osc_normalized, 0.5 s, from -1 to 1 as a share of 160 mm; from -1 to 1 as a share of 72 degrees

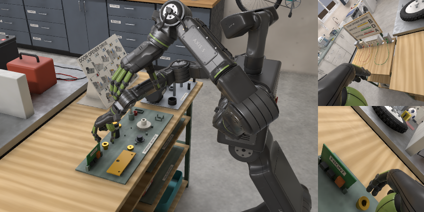R 584 128 61, -1 0 -100, 96 26 0, 40, tips 15 19 124, 24 74 125, 6 74 125, -10 40 66, -21 39 60. L 272 417 507, 0 1 -100, -77 -64 0, 96, tips 15 12 123, 21 -106 124, 4 -106 125, -13 -107 122, -28 -104 102. Base. Camera -101 1146 939, 33 -79 -51, -92 -38 -1

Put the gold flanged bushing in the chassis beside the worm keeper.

[0.001, -0.002, -0.126, 0.000, 0.000, 0.000, 0.16, 0.000, 0.000, 0.000, 0.000, 0.000, 0.000, 0.000, 0.000, 0.000, 0.000, 0.000, 0.000, 0.000, 0.000, 0.000, 0.000, 0.000, 0.000, 0.000, 0.000, 0.000, -1.00, 0.000, 0.000, 0.000, 0.000, 0.000, 0.000, 0.000, 0.000, 0.000, 0.000, 0.000, 0.000, 0.000, 0.000, 0.000, 0.000, 0.000, 0.000]
